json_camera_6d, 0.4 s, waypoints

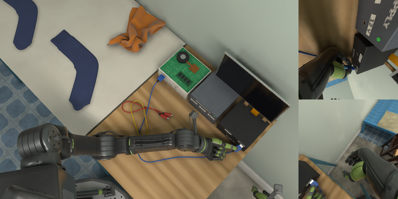R 373 312 1147, -5 -31 95, 81 54 22, 26, tips 15 26 124, 21 67 125, 4 67 126, -12 68 122, -28 70 109. L 318 180 1274, 99 11 -3, 1 -30 -95, 0, tips 11 -39 124, 20 -57 125, 7 -45 63, -10 -43 56, -22 -42 51. Base. Camera 1294, 0 -36 -93
{"right": {"position": [0.373, 0.312, 1.147], "rotation": [0.579, -0.783, -0.227, 0.814, 0.539, 0.216], "gripper": 0.026, "thumb": [0.015, 0.026, 0.124], "index": [0.021, 0.067, 0.125], "middle": [0.004, 0.067, 0.126], "ring": [-0.012, 0.068, 0.122], "little": [-0.028, 0.070, 0.109]}, "left": {"position": [0.318, 0.180, 1.274], "rotation": [0.115, -0.947, 0.300, 0.005, -0.301, -0.953], "gripper": 0.000, "thumb": [0.011, -0.039, 0.124], "index": [0.020, -0.057, 0.125], "middle": [0.007, -0.045, 0.063], "ring": [-0.010, -0.043, 0.056], "little": [-0.022, -0.042, 0.051]}, "base": [0.000, 0.000, 0.000]}

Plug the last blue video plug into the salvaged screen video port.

{"right": {"position": [0.373, 0.312, 1.148], "rotation": [0.579, -0.783, -0.226, 0.814, 0.539, 0.215], "gripper": 0.026, "thumb": [0.015, 0.026, 0.125], "index": [0.021, 0.068, 0.126], "middle": [0.004, 0.068, 0.126], "ring": [-0.012, 0.068, 0.122], "little": [-0.028, 0.070, 0.109]}, "left": {"position": [0.316, 0.182, 1.274], "rotation": [0.115, -0.947, 0.299, -0.003, -0.301, -0.954], "gripper": 0.000, "thumb": [0.023, -0.054, 0.118], "index": [0.018, -0.043, 0.120], "middle": [0.007, -0.045, 0.063], "ring": [-0.010, -0.043, 0.057], "little": [-0.021, -0.042, 0.052]}, "base": [0.000, 0.000, 0.000]}
